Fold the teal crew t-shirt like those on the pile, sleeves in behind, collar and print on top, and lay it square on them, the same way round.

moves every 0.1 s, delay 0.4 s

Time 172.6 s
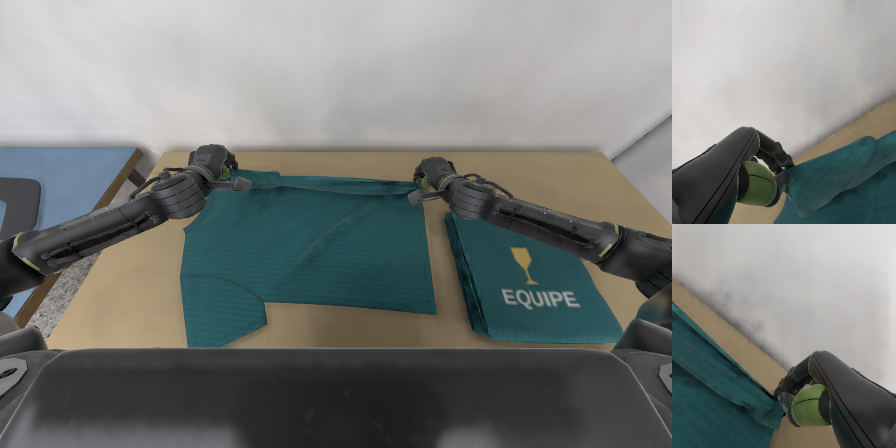C558 R556622358496591540492459591000t516555619i521558626m504556626r488550622l472552609e619573268 L428606354495588548510548413000t513451620i525446625m504443626r488450622l473447610e372572260 E500557

R499502494 L498511489
R499503495 L499511490
R499503496 L499511491
R499503496 L499510492
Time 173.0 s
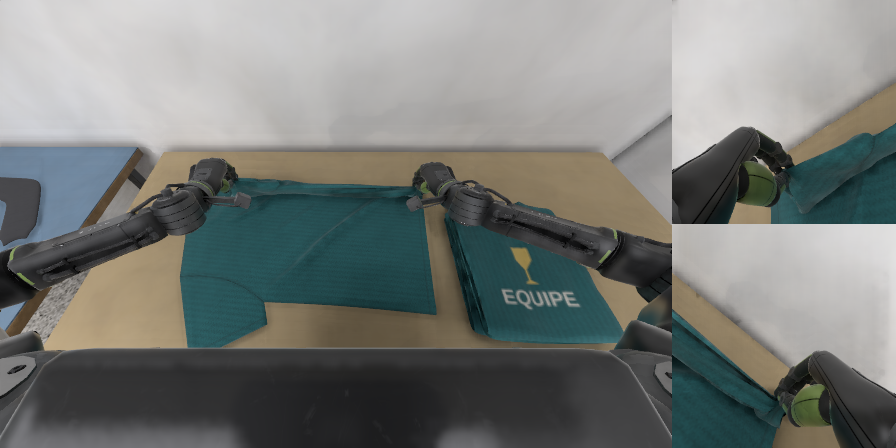C558 R556624355496591540492459591000t516555619i521558626m504556626r488550622l472552609e619574267 L427611348495588547510547412000t513451620i525446625m504443626r488450622l473447610e371572257 E500557

R499503496 L499510493
R499503496 L499509493e499499498
R499502497 L499509493
R499502497 L499507495
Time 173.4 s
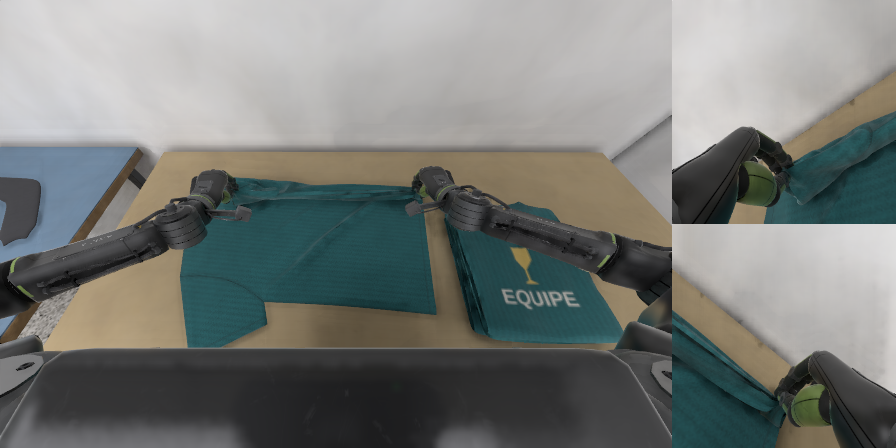C558 R555626353496591540492459591000t516555619i521558626m504556626r488550622l472552609e620575266 L427617344495588547510547412000t513451620i525446625m504443626r488450622l473447610e370573254 E500557

R500502497 L500507495
L500504497
L500501498
hold
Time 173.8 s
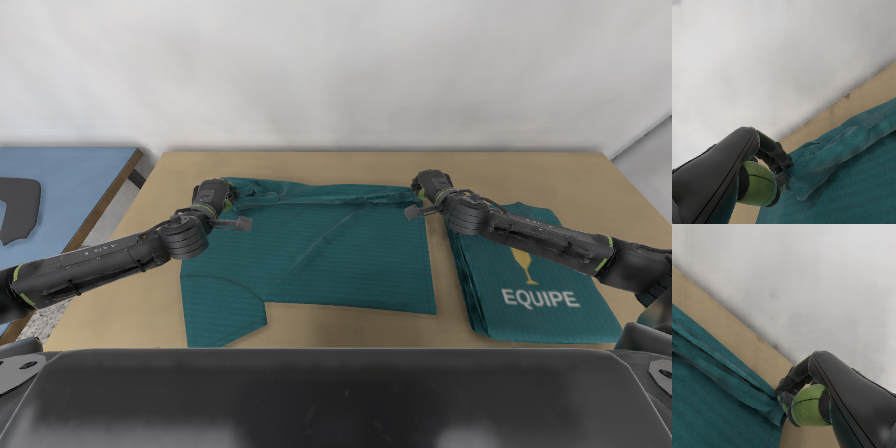C558 R555627352496591540492459591000t516555619i521558626m504556626r488550622l472552609e619575266 L426621342495588547510547412000t513451620i525446625m504443626r488450622l473447610e370573253 E500557

hold
hold
R499500499e500498502 L500500500
R499501500 L501502502
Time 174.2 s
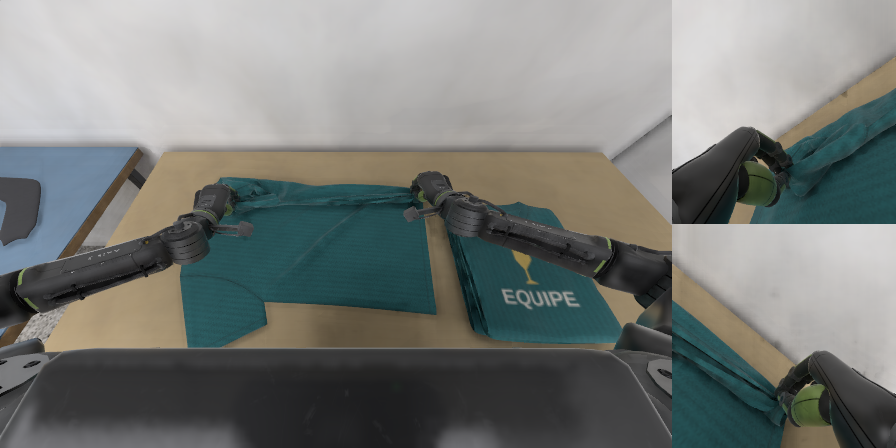C558 R555628352496591540492459591000t516555619i521558626m504556626r488550622l472552609e619576265 L426623341495588547510547412000t513451620i525446625m504443626r488450622l473447610e370574252 E500557

R499501501 L501503503
R499502501 L501503504
R499502500 L501503503
R499502500 L501502502t507473484
Rt502513492i499482492m500491495r500502500l500502501 L501501501t505481490i496513494m500509495r500498500l499499500
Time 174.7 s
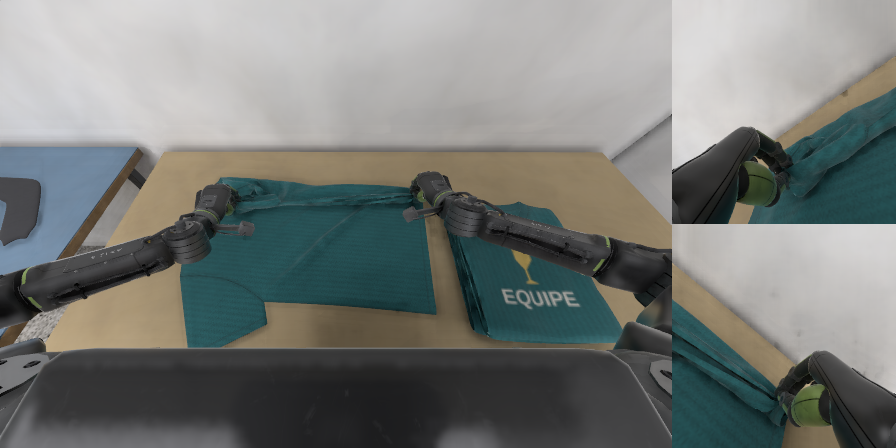C558 R554628352497591540492459591000t516555619i521558626m504556626r488550622l472552609e619575266 L426624341495588547510547412000t513451620i525446625m504443626r488450622l473447610e370575253 E500557

Rt500496502i500492497m500497498r500506500l500505501 Lt503498499i497505498m500504498r500495500l499495500
Rt499483505i500499499m500501499r500508500l500506500 Lt502511503i497498500m500500499r500493500l500495500
Rt499480506m501502499l500505500 Lt502513504i498497501r500494500l500494500
Rt499479506l500504500 Lt503513504i497497501
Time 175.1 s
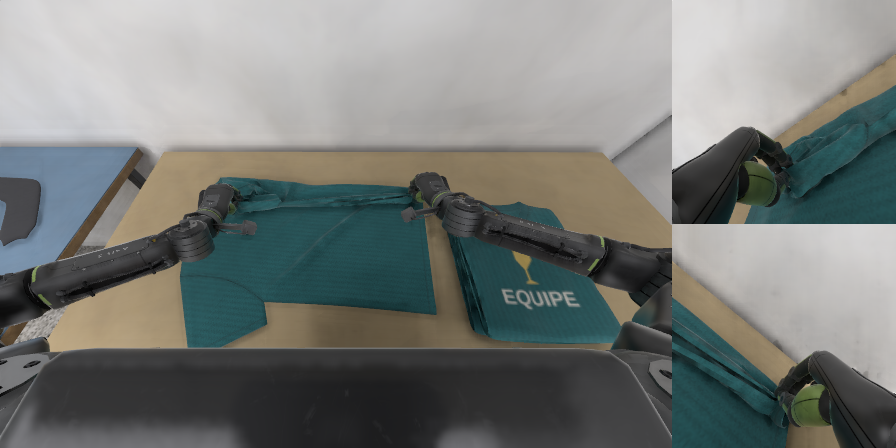C558 R554630352496591540492460591000t516555619i521558626m504556626r488550622l472552609e619576267 L427626343495588547510547412000t513451621i525446625m504443626r488450622l473447610e371576254 E500557

Rt500488502i500504500m500504500r500504500l500505500 Lt501510502i498495501m500496501r500495500l500495500
Rt500496500 Lt500505501i499496500
Rl500503500 Lt500501499m500497500
Rt500501500
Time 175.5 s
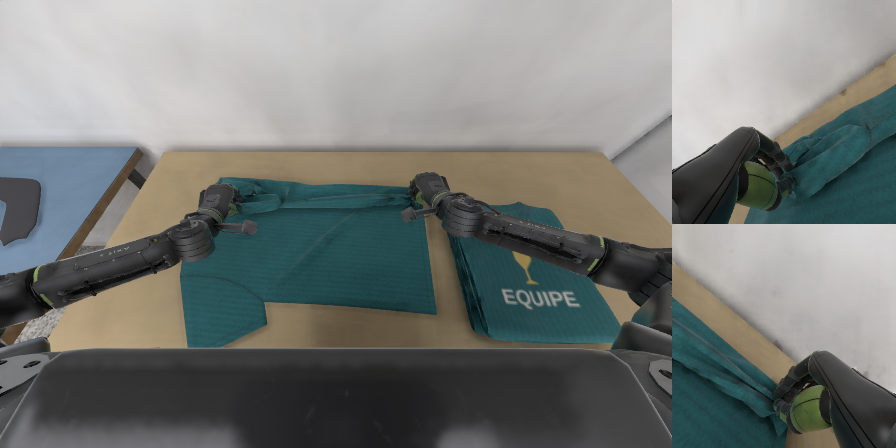C558 R554630352496591540492460591003t515539624i521557625m504557625r488558622l472559609e619576267 L427626343495588547510547412004t515462624i522443625m504443625r488442621l472441610e371576254 E500557

Rt500497500i500504500m500504500r500504500l500504500 Lt500503500i501497500m500496500r500497500l500496500
Lt500503500
hold
Lt500501500
Rt500496500i500503500m500503500r500504500l500504500 Lt500504500i500496500m500497500r500496500l500497500
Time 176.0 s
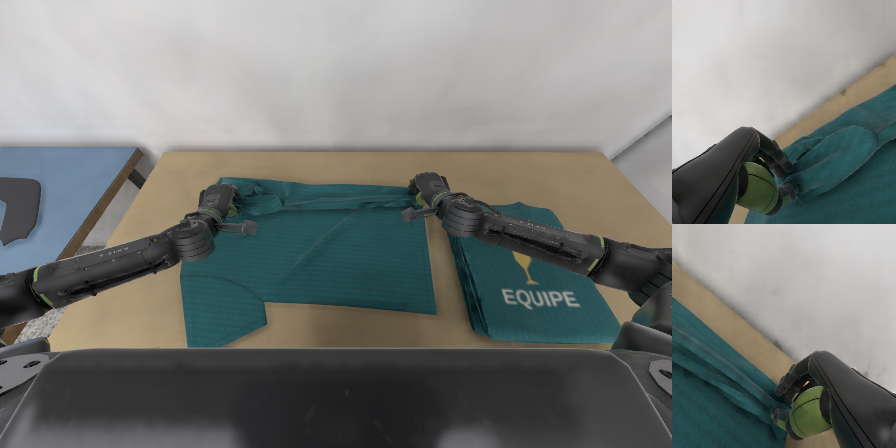C558 R554630352496591540492460591013t515532624i521561625m504561625r488561622l472563609e619576267 L427626343495588547510547412013t515467624i520439626m504439625r488438621l473437610e371576254 E500557

Lm500497500
hold
hold
Rt500496500i500504500m500504500r500503500l500503500 Lt500504500i500496500m500496500r500497500l500496500
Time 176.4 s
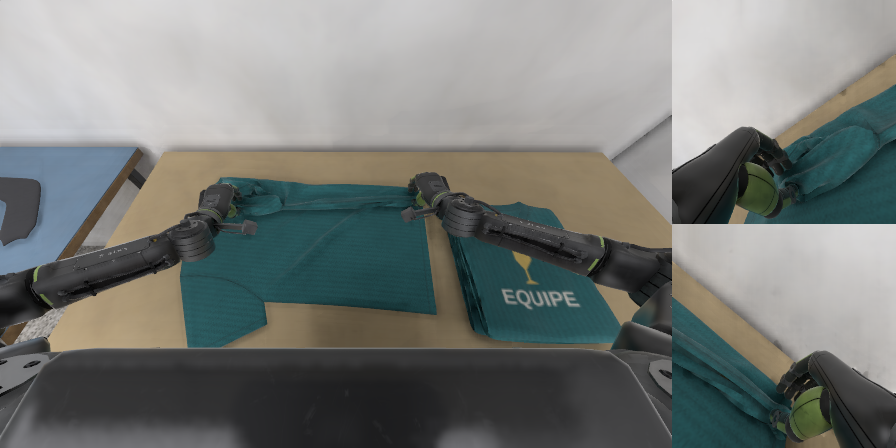C558 R554630352496591540492460591020t515529624i521565625m504564625r488565622l472567609e619576267 L427626343495588547510547412020t515470624i521436626m504435626r488435621l473433610e371576254 E500557

Li500497500r500497500
hold
hold
Rt500496500i500504500m500504500r500504500l500504500 Lt500504500i500496500m500496500r500496500l500496500
hold
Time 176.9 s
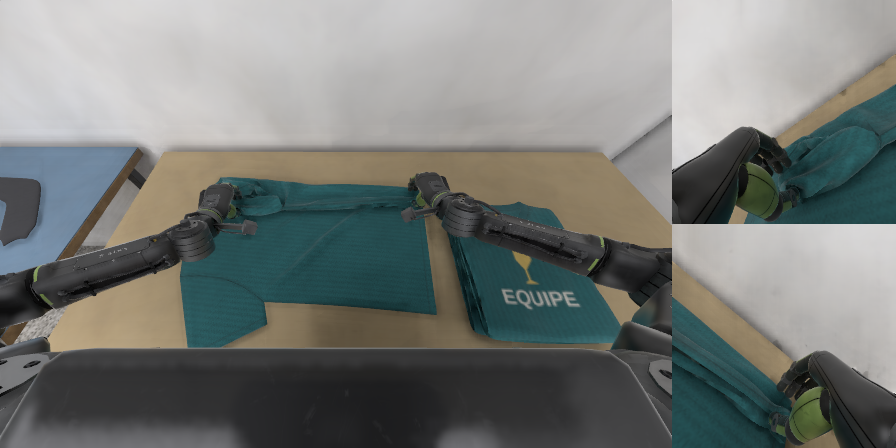C558 R554630352496591540492460591027t515526624i521568625m504568625r488569622l472571609e619576267 L427626343495588547510547412028t515475624i521432626m504432626r488431621l473429610e371576254 E500557

hold
hold
R500498499t500497500m500501500r500501500l500501500 L500498499t500501500i500499500r500499500
R500495498 L500495499
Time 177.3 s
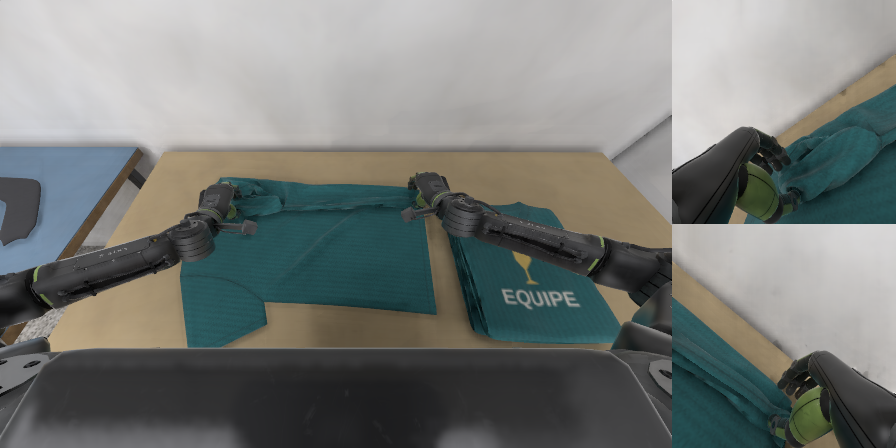C558 R554630352496591540492460591034t515522624i521572625m504572625r488572622l472574609e619576267 L427626343495588547510547412034t515478624i521429626m504428626r488428622l473426610e371576254 E500557

R500491498t501496500i500502500m500502500r500502500l501502500 L500491499499500500500t500502500i500498500m500498500r500498500l500498500
R500487498499500500500t500498500 L500488498
R499485498t500498500i500503500m500502500r500502500l500503500 L499486497499501500500t500503500i500498500m500497500r500498500l500497500
R498483497499500500500l500502500 L499485496498500500500
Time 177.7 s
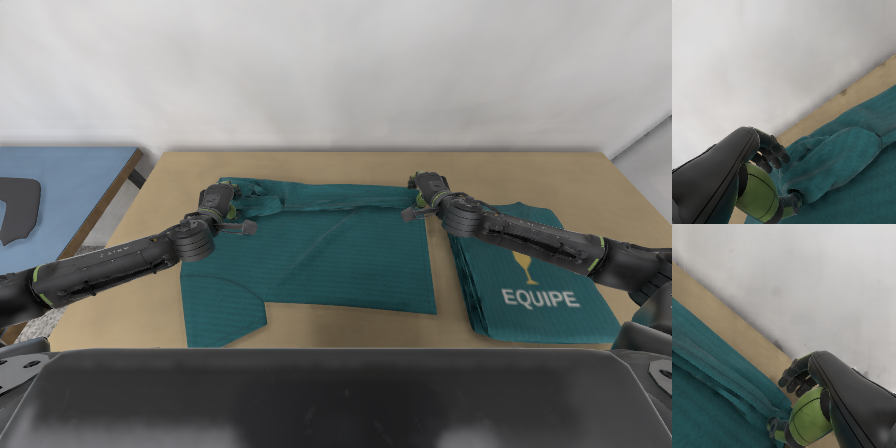C558 R554629352496591540492460591040t515519624i521575625m504575625r488575622l472577609e619576267 L427626343495588547510547412041t515481624i521425626m504425626r488425622l473423610e371576254 E500557

R498482495498500500500t500498500i500502500m500502500r500503500l500502500 L499484495498500500500t500503500i500498500m500498500r500497500l500498500
R499481493497500500500r500502500 L498483494498500500500r500498500
R499480491497500500500t500498500i500502500m500502500r500502500l500502500 L497482493497501500500t500502500i500497500m500498500r500498500l500498500
R498479487496500499500 L495482490496501499500
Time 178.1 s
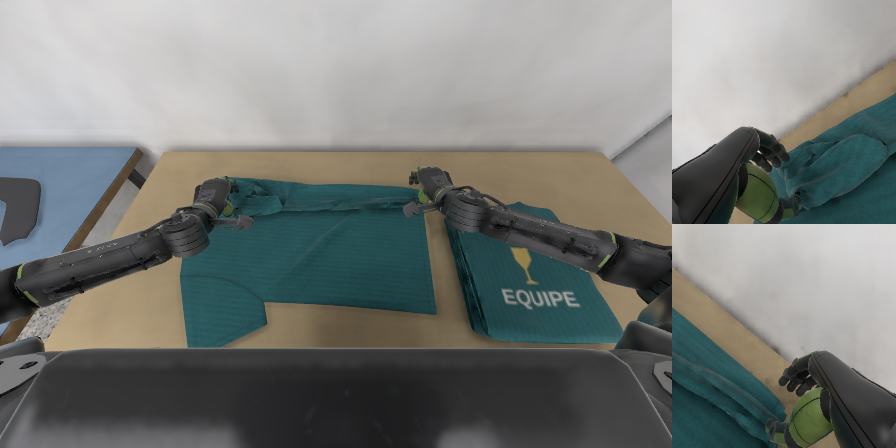C558 R553624352496592539492461592046t515516624i521577625m504577625r488577622l473580609e619574267 L426621342495589545509545411045t515483624i521423626m504423626r488423622l473420610e370574253 E500557

R498479482495500499500t500498500i500502500m500502500r500502500l500502500 L493482488495501499500t501502500m500498500r500498500l500498500
R498480478495500500500e506485496 L492483485495501500500
R497481476496500500500t500498500i500502500m500502500r500502500l500502500 L492483484496501500500t500502500i500498500m500498500r500498500l500498500
R497482475496500500500 L491485484496501500500
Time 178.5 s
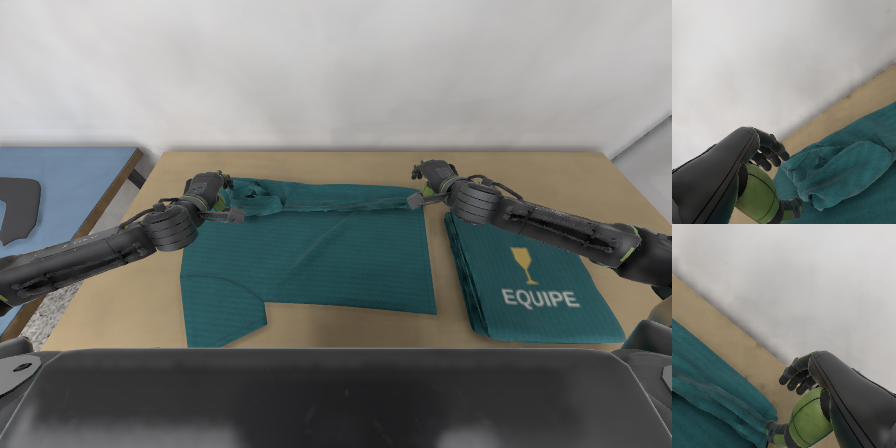C558 R553616348497594535492465593050t515514624i521579625m504579625r488580622l473582609e621570266 L425614340496591541509542410050t514486624i521421626m504421626r488420621l473418610e368569252 E500557

R498484476496499500500 L491486484496501500500r500498500
R498487478497500499500t500499500m500501500r500501500 L492489485497501499500t500501500r500499500
R498489481497500499500 L494491488498501499500
R499493489 L497494493
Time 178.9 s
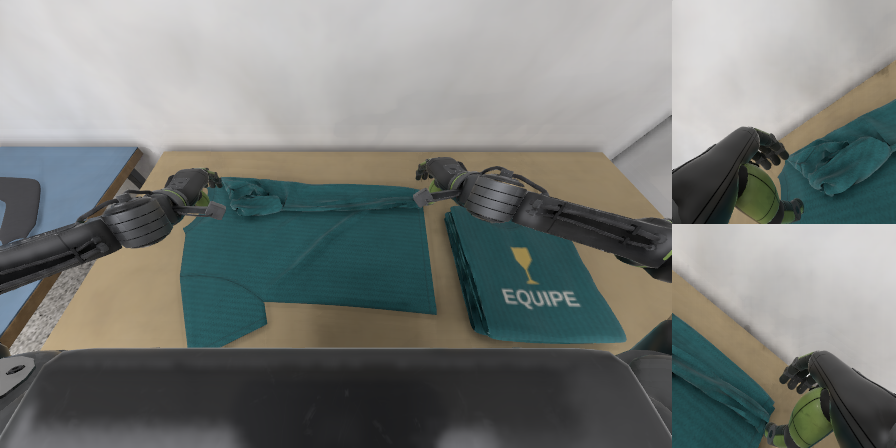C558 R552608339497596529492471595053t515513624i521581625m504581625r488582622l472584609e623565265 L422607333497594535508535407054t515488624i521419626m504419626r487418621l473416610e365561246 E500557

L499497497
hold
hold
hold
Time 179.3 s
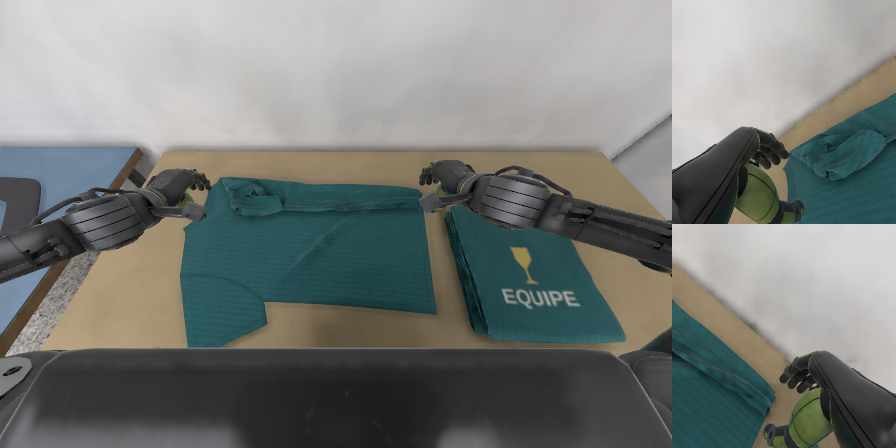C558 R551602330498597525491475597055t515512624i521582625m504582625r488583622l472585609e625562263 L419603328498595531507531405055t515488624i521418626m504418626r487417621l473415610e364553239 E500557

hold
L501500505498500500500t500499500i500501500m500501500r500501500l500501500
L503500510496500500500r500502500l500502500
L505500514495500500500t500494500i499503500m500502500
L505502515494500500500t500497500i500503500m500503500r500503500l500503500
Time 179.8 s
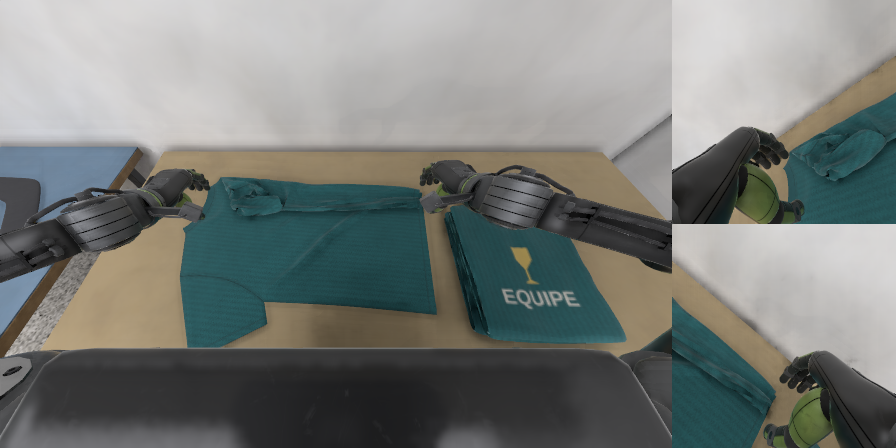C558 R551602330498597524491476597055t515512624i521582625m504582625r488583622l472585609e625561262 L419602327498595531507531405055t515489624i521418626m504418626r487417621l473415610e364552238 E500557

L505503516493501500500t500492499i500504499m500503499
L506504517492501500500t500498500i500503500m500504500r500504500l500502500
L506505517492501500500t500494500i500504500m500502500l500502500e507510524
L506507516492501500500t500499500m500503500r500504500l500502500
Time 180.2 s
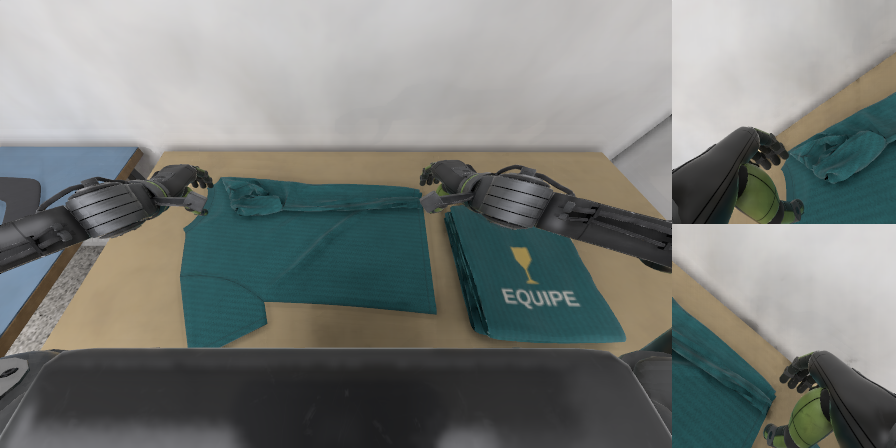C558 R551602330498597524491476597055t515512624i521582625m504582625r488583622l472585609e625561263 L420603331498596526507526404053t515487624i521419626m504419626r487419621l473417610e364556243 E500557

L505508515492501500500t500494499i500504499l500503500
L505509514492501499500t500499500i500502500m500503500r500503500
L504510512492501500500t500496500i500503500m500501500l500503500
L504510510493501500500t500501501i500501501m500502500r500502500
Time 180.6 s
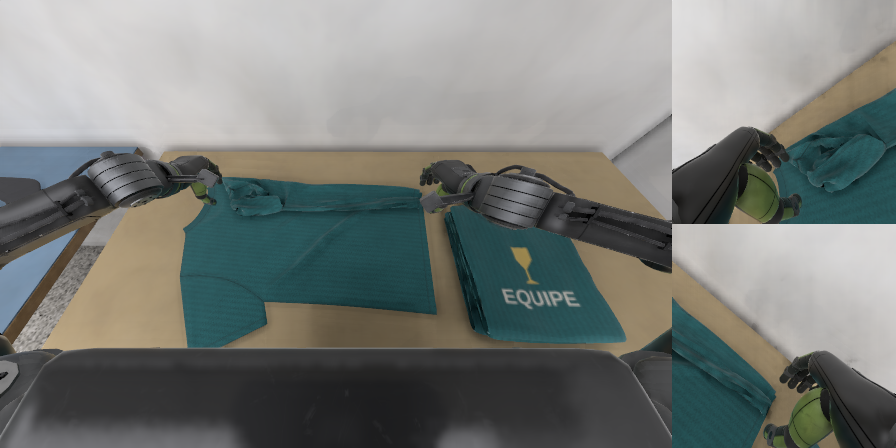C558 R551602330498597524491476597055t515512624i521582625m504582625r488583622l472585609e625561262 L422605338499599514505514401043t515481624i521424625m504423625r488423622l473420610e367562254 E500557

L504511508494501500500t500497500i500502500l499502500
L503512507496501500500t500501500i500501500m500501500r500501500l499502500
L502513506496501500500t500501500i500500499m500501500
L502513504496501500500m500502500r500501500
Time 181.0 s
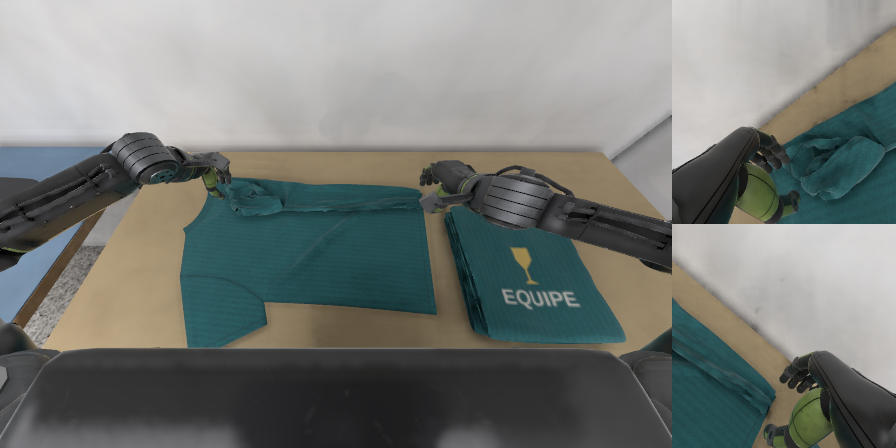C558 R551602330498597524491476597055t515512624i521582625m504582625r488583622l472585609e625561262 L424610344500600502504502400036t515477624i521427625m504426625r488426622l473423610e371566263 E500557

L502512503497501500500
L502510502498501500500m500501500
Li500500501
hold
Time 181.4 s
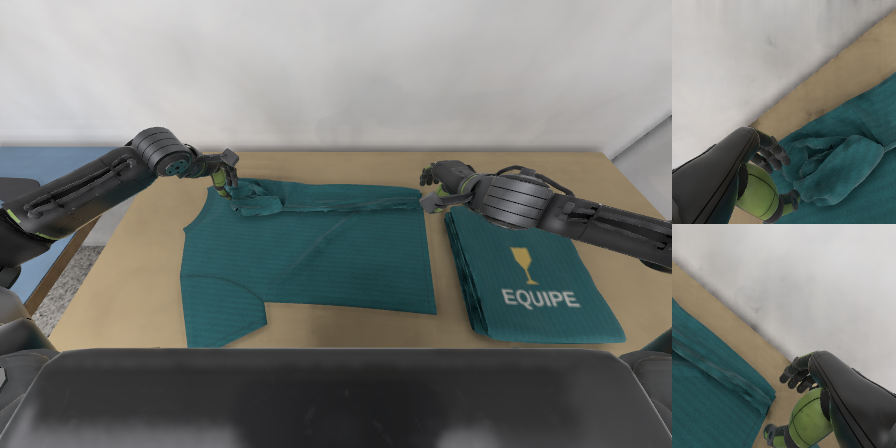C558 R551602330498597524491476597055t515512624i521582625m504582625r488583622l472585609e625561262 L426615347500600493502493400034t515477624i521429625m504427625r488427622l472426610e375569268 E500557

L500499499
hold
hold
L500501500
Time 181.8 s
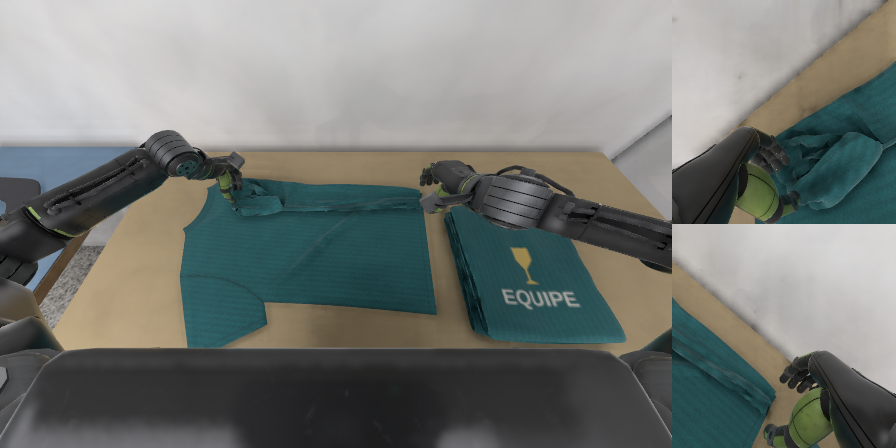C558 R551602330498597524491476597055t515512624i521582625m504582625r488583622l472585609e625561262 L427620348500599489501489401034t515478624i521428625m504429625r488428621l472426610e376571270 E500557

L500504500
L500507499
L500508499
L500508499
L500508499
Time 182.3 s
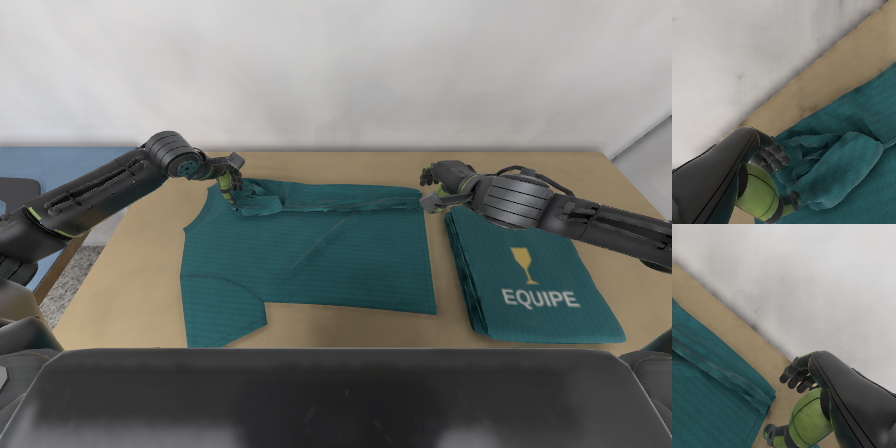C558 R551602330498597524491476597055t515512624i521582625m504582625r488583622l472585609e625561262 L426620348500599490501490401034t515478624i521428626m504429625r488428621l472426610e376571270 E500557

L500507499
L500506500
hold
L500500499
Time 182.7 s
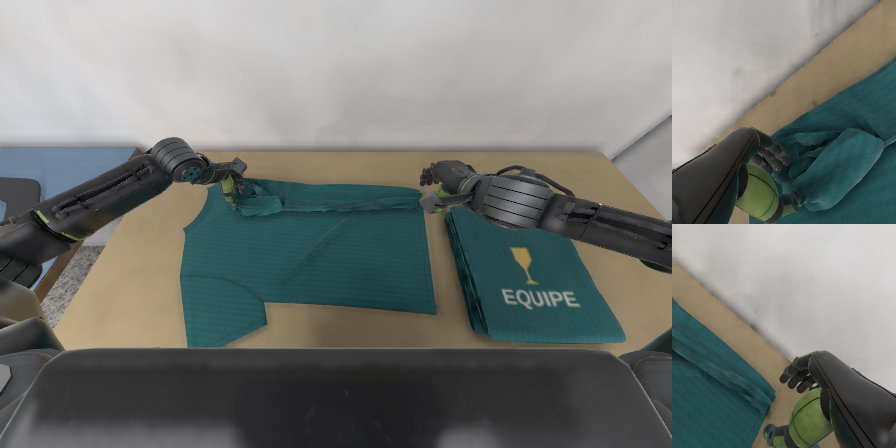C558 R551602330498597524491476597055t515512624i521582625m504582625r488583622l472585609e625561262 L426624349500599490501490401034t515478624i521428626m504429625r488428621l472426610e377572270 E500557

Li500501500r500504500l500504500
Lt500494499i500505499m500502500r500506500l500507500
Lt501487497i500507498m500503499
Lt501484497i500508498m500504499r500503500
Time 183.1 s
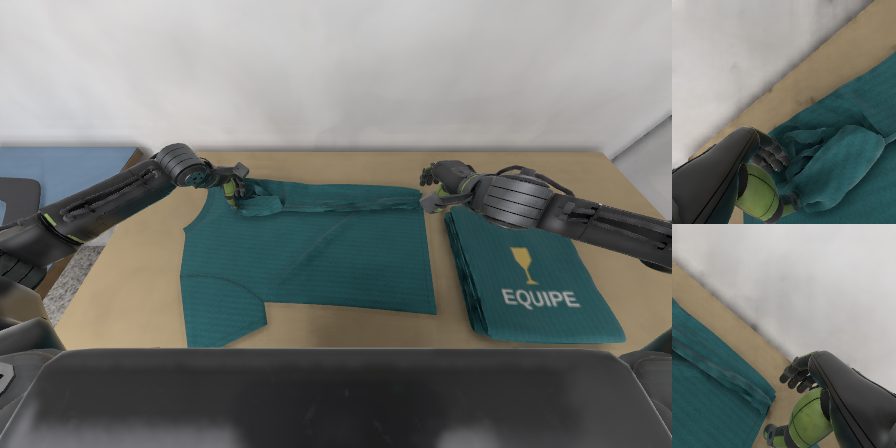C558 R551602330498597524491476597055t515512624i521582625m504582625r488583622l472585609e625561262 L426627349500599490501490401034t515478624i521428626m504429625r488428621l472426610e377573270 E500557

Lt501487497i500507499m500504499r500502500l500502500
Lt501491498i500506499m500504499r500503500l500502500
L500499498m500504500r500504500l500504500
Lt500499500m500503500r500504500
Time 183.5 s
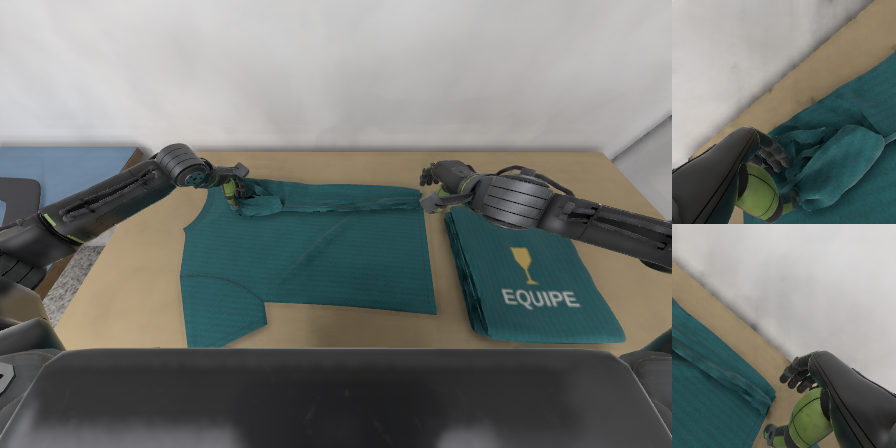C558 R551602330498597524491476597055t515512624i521582625m504582625r488583622l472585609e625561262 L426627349500599490501490401025t515472623i521433625m504430625r488433622l472432610e377573270 E500557

Lt499503502i500500501r500503500l500503500
Lt499504502r500502500l500503500
Lr500502500
Lt500499500i500502500m500502500r500503500l500503500
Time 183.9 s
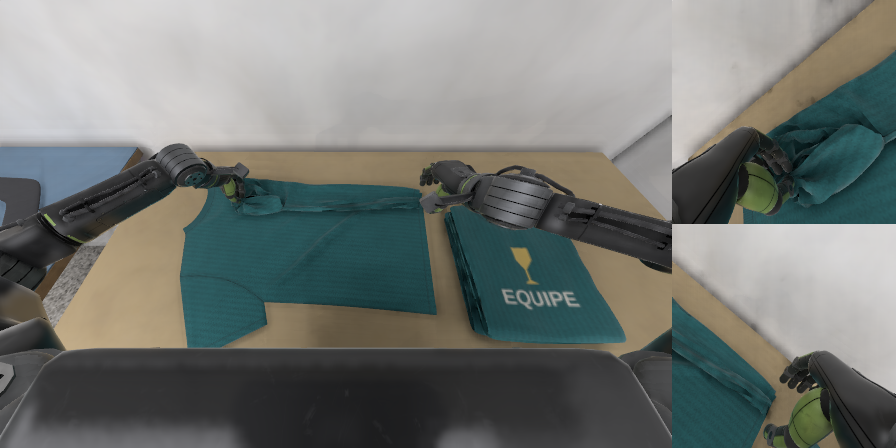C558 R551602330498597524491476597055t515512624i521582625m504582625r488583622l472585609e625561262 L426627348500599490501490401005t517459620i521441623m504435624r488437622l472435610e377573269 E500557

L500499498
Lt500496499i500503499m500503500
Lt501490496i499506498m500504499r500501500
Lt501488495i499507498m500504499r500501500l500501500
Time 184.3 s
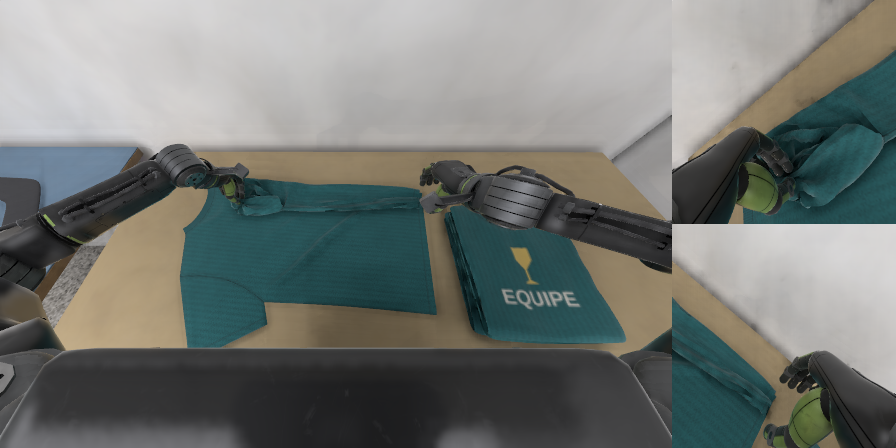C558 R551602330498597524491476597055t515512624i521582625m504582625r488583622l472585609e625561262 L426627348500599490501490401008t516462622i521441624m504437624r488440622l472439610e377573269 E500557

Lt502485494i499509497m500505499
L500500498t502482492i500511496m500505499r500501500l500502500
Lt503479490i500514495m500505499r500502500
Lr500503500l500502500
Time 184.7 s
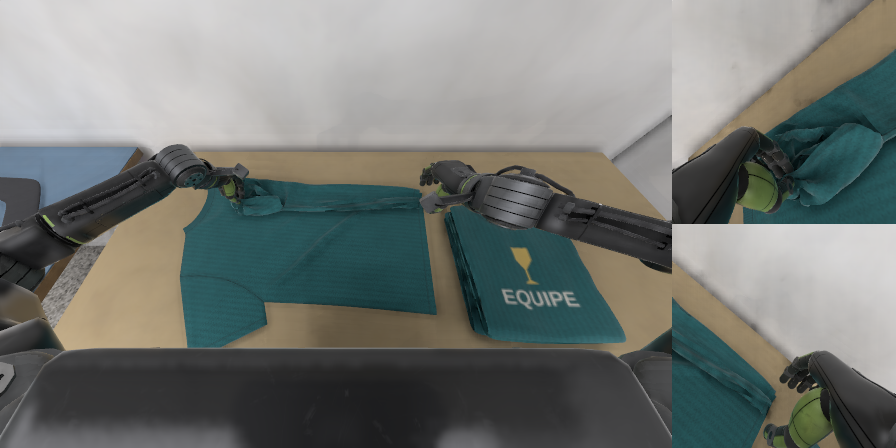C558 R551602330498597524491476597055t515512624i521582625m504582625r488583622l472585609e625561262 L426627348500599490501490401001t516458621i521444623m504440624r488443622l472441610e377573269 E500557

Lt503477488i499517493m501505498l500502500
Lt504474485i498520491m501507497r500502500l500503500
Lt504473484i498521491r500502500
Lm500507497
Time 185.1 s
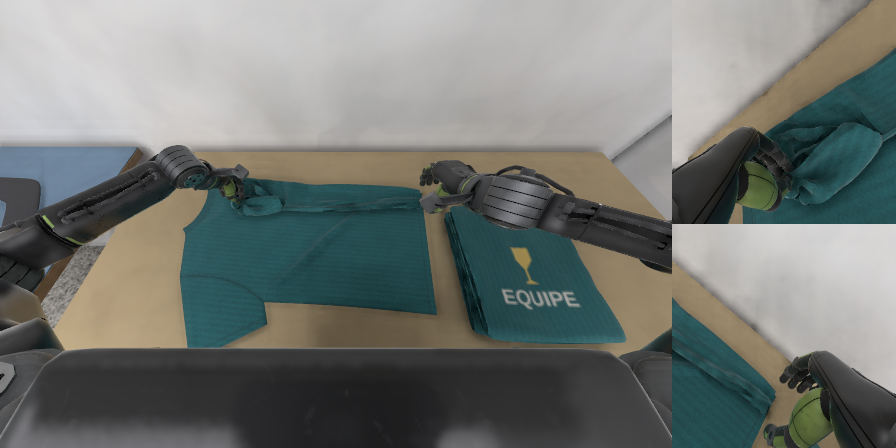C558 R551602330498597524491476597055t515512624i521582625m504582625r488583622l472585609e625561262 L426627348500599490501490401000t516455621i521442624m504445623r488444622l472442610e377573269 E500557

L501498499t505473484i500522491m500507497
Lr500501500
L500498499m501507497l500501500
Lt505472484i502523490r500501500
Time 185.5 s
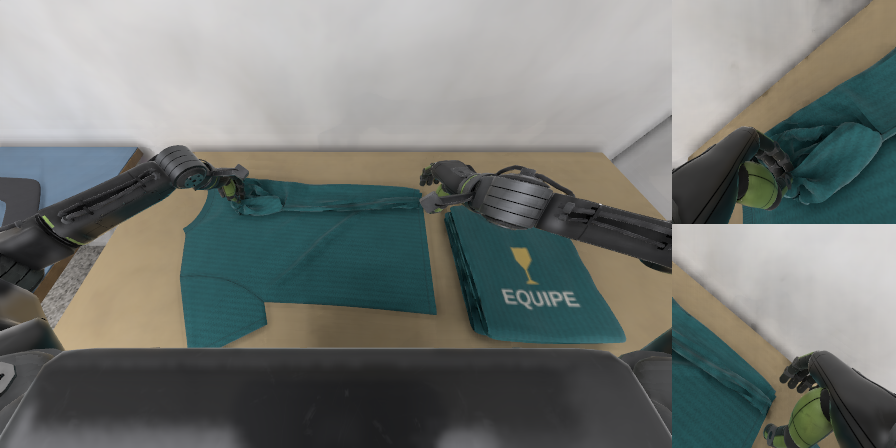C558 R551602330498597524491476597055t515512624i521582625m504582625r488583622l472585609e625561262 L426627348500599490501490401000t515454621i520442625m505446623r488447622l472445610e377573269 E500557

hold
Lr500501500l500501500
Lt503473484m500508497r500501500
Li497524489l500501500
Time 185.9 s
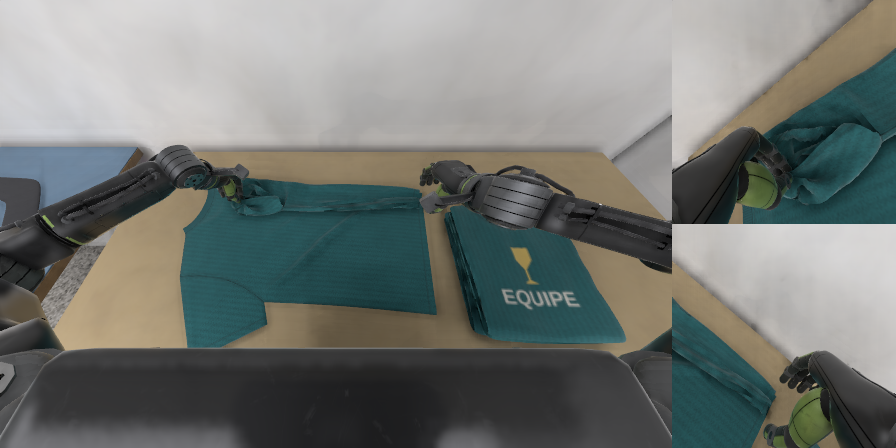C558 R551602330498597524491476597055t515512624i521582625m504582625r488583622l472585609e625561262 L426627348500599490501490401000t515454621i518442625m504446624r488448622l472446610e377573269 E500557

Lt503473484m500508496r500501500
Ll500501500
Li499525489m501508496r500501500
hold
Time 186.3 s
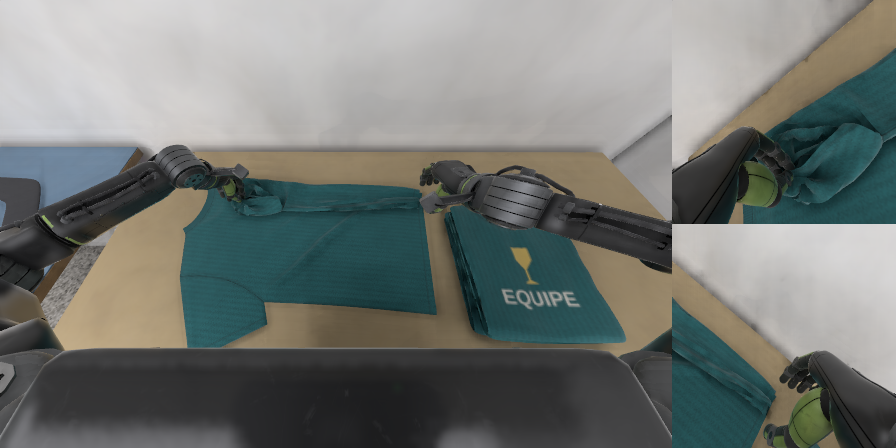C558 R551602330498597524491476597055t515512624i521582625m504582625r488583622l472585609e625561262 L426627348500599490501490401000t518452620i523442626m504447624r488450622l472447610e377573269 E500557

L500497499t504472483
L500493498501500500500l500501500
L500488498
L500486497502500500500
L500486496502500500500
L500486495503500500500
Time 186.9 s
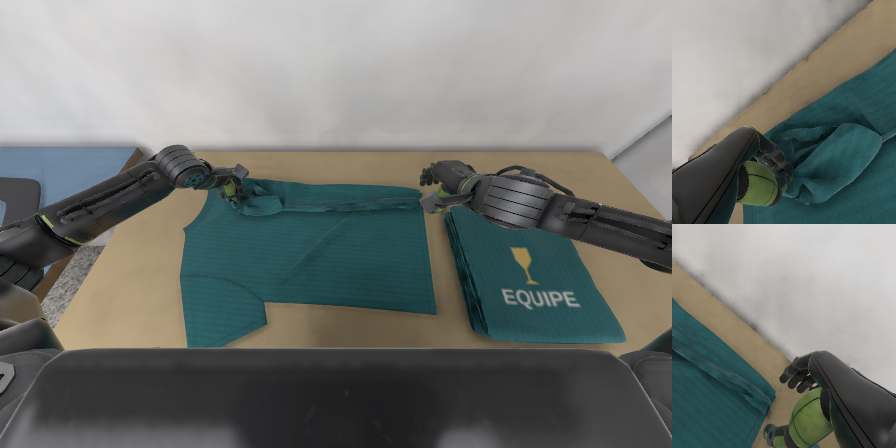C558 R551602330498597524491476597055t515512624i521582625m504582625r488583622l472585609e625561262 L426627348500599490501490401000t516452621i520443626m504448624r488451622l472448610e376573269 E500557

L500486495503500500500
L500487493502500500500
L499489492503500500500
L500491490504500500500
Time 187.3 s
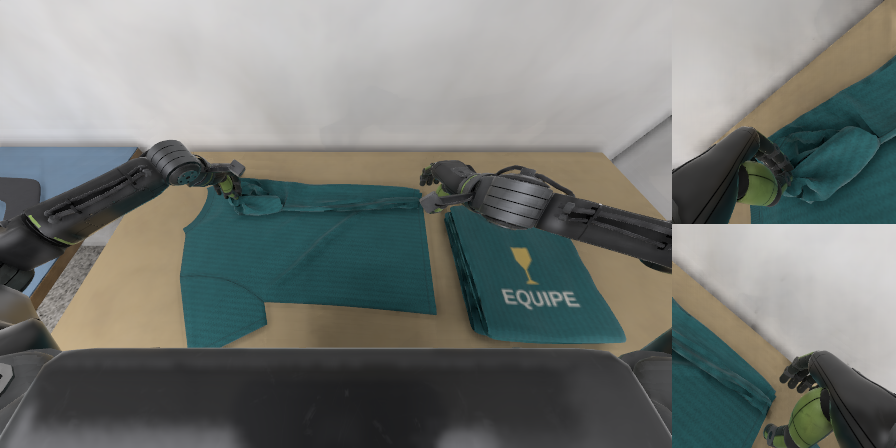C558 R551602330498597524491476597055t515512624i521582625m504582625r488583622l472585609e625561262 L426622347500600492501492400000t516452621i520442626m504448624r488451622l472449610e375571268 E500557

L500492487504500500500
L501493484504501500500
L501494481504501500500
L501494479505500500500
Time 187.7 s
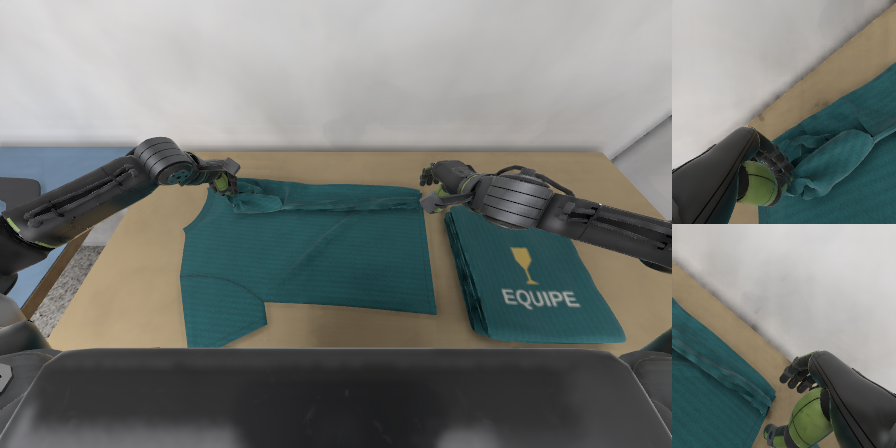C558 R551602330498597524491476597055t515512624i521582625m504582625r488583622l472585609e625561262 L426616344500600497501497400000t516452621i520442626m505448624r488451622l472449610e373569265 E500557

L502495479505500499500
L502497480504500499500
L501499482504500500500
L501500484504500500500
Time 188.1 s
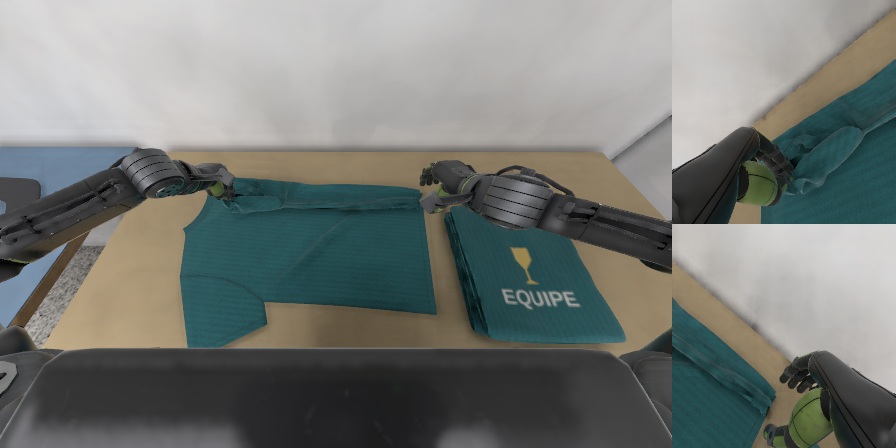C558 R551602330498597524491476597055t515512624i521582625m504582625r488583622l472585609e625561262 L426614338500600503500503400000t516452621i520442626m505448624r488451622l472449610e370567259 E500557

L501503486504500500500r500501500
L501505487504500500500
L502507488504500500500
L502507489504500500500
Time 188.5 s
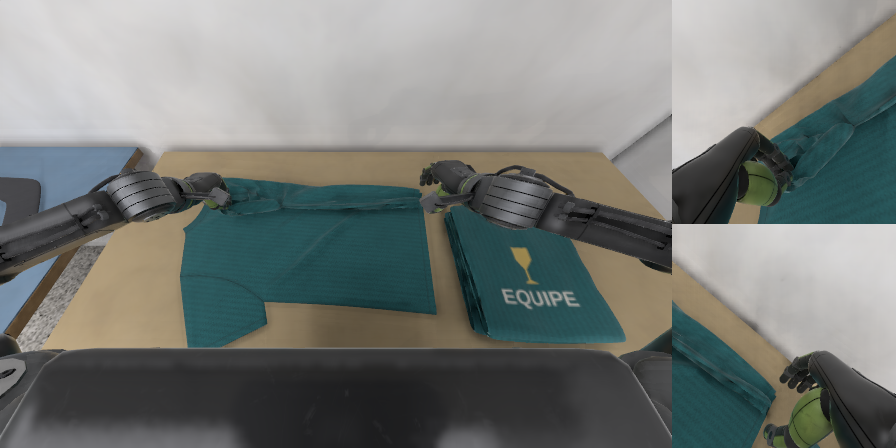C558 R551602330498597524491476597055t515512624i521582625m504582625r488583622l472585609e625561262 L427613330500599510500510401000t517452621i520442626m505448624r488451622l472449610e367563252 E500557

L501507490503500500500
L501507492502500500500
L501505494502500500500
hold
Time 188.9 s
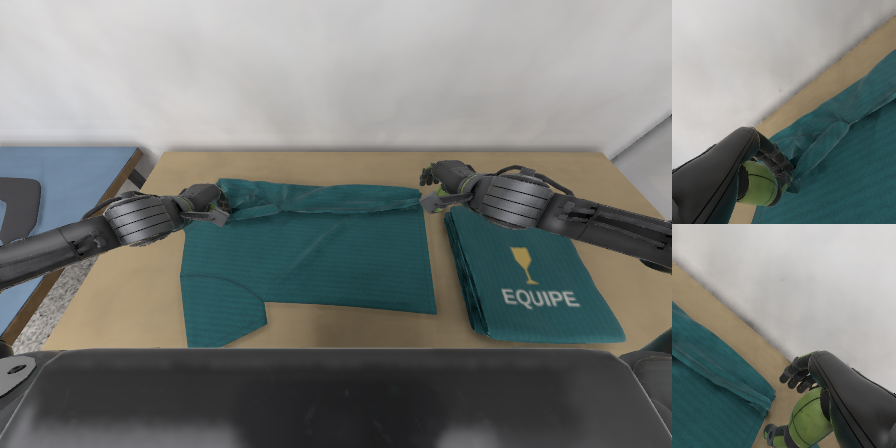C558 R551602330498597524491476597055t515512624i521582625m504582625r488583622l472585609e625561262 L428615325500599517501517401000t517452621i520442626m505448624r488452622l472449610e366562247 E500557

hold
hold
hold
hold
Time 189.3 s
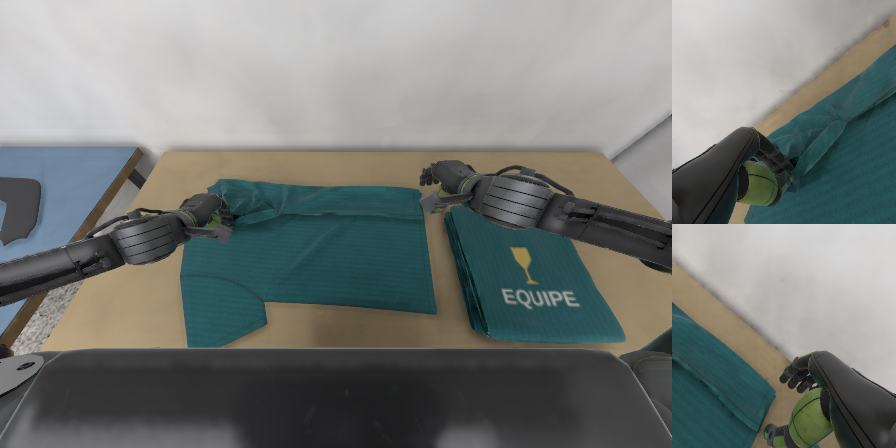C558 R551602330498597524491476597055t515512624i521582625m504582625r488583622l472585609e625561262 L428618322500598521501521402000t517452621i520442626m505448624r488452622l472449610e365562245 E500557

L501494503501500500500
L502488506502500500500
L503485508503500500500
L503484509504500500500
L504483511504500500500
L504482513504500500500e502501509
